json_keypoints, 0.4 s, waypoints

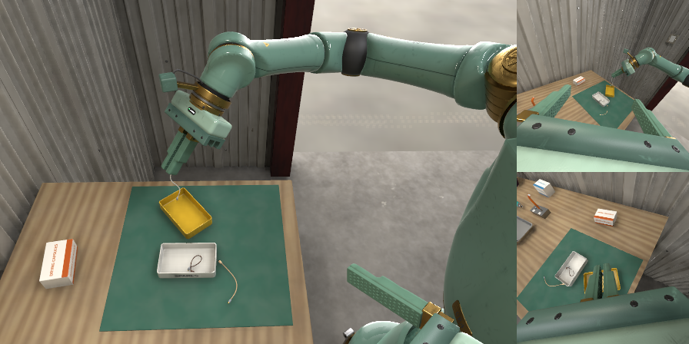R 635 -245 127, 52 44 -73, 65 -76 0, 5. L 450 100 300, 62 -73 -29, -77 -63 -5, 110. Camera 518 226 633, -5 -67 -74, -100 4 3
{"right": {"points": [572.3, -298.0, 214.9, 626.6, -235.6, 127.0, 642.6, -254.4, 127.0]}, "left": {"points": [375.6, 187.2, 334.7, 399.4, 58.4, 296.3, 499.9, 140.6, 303.2]}}

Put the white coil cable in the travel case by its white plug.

{"right": {"points": [562.6, -285.3, 168.7, 618.5, -224.6, 80.9, 631.4, -239.9, 80.9]}, "left": {"points": [375.6, 186.8, 334.6, 399.4, 58.0, 296.2, 499.9, 140.2, 303.1]}}
